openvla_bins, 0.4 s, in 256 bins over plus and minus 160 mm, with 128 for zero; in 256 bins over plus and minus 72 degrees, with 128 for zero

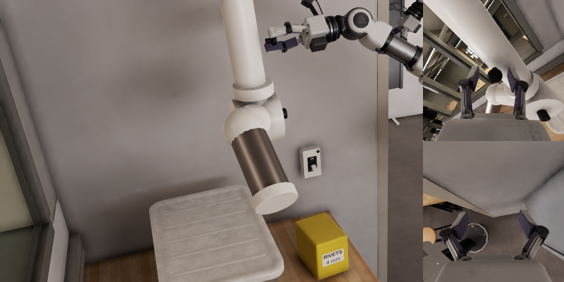R 686 -364 2067, -53 79 31, -2 -38 93, 96. L 147 -247 1316, -97 20 -10, -2 38 92, 58. Camera 2202, -14 -89 -44

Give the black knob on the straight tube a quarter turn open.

128 128 128 128 128 128 255 128 128 128 128 128 128 0
